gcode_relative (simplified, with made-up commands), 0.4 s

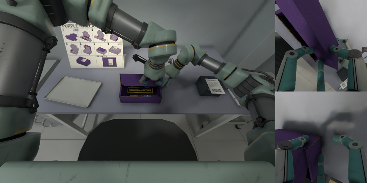R 551 -155 788, 1 43 -90, -52 -77 -37, 75, tips 0 -45 147, 39 23 147, -39 22 147. L 457 -70 915, 34 0 -94, 94 -3 34, 47, tips 0 35 145, 24 -17 144, -26 -16 144. Base. Head 0 53. Camera 100 -2 1290, 60 0 -80, 0 -100 0

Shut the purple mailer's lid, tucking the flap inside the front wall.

T1 G91 G1 X-0.4 Y0.3 Z0.0 A0.0 B0.0 C0.0 S73.9
T2 G91 G1 X-7.5 Y0.6 Z-36.8 A-0.5 B-1.1 C0.0 S52.5
T2 M100 (thumb) 0.0 3.9 1.5
T2 M100 (index) 5.7 -3.5 1.9
T2 M100 (middle) -5.9 -3.4 1.8
